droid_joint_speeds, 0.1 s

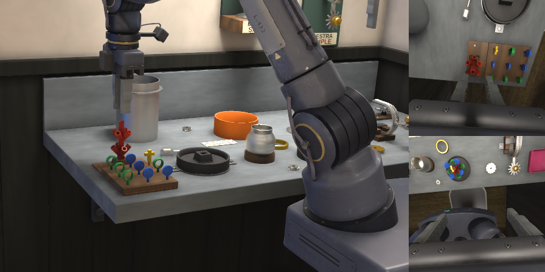R joints -35 0 3 95 -16 97 37, 308 -132 326, 0 0 -100, 0 -100 0, 110. L joints 8 25 -15 79 -13 69 -106, 483 412 136, 0 0 -100, -100 -2 0, 30. Torso joints 502. Base. Camera -792 911 499, 84 -46 -29, -46 -88 6

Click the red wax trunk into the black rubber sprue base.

[0.00, 0.00, 0.00, 0.00, 0.00, 0.00, 0.00, 0.00, 0.02, 0.11, 0.02, -0.01, 0.00, -0.06, -0.03, 0.73, 0.000, 0.000, 0.000, 0.00]
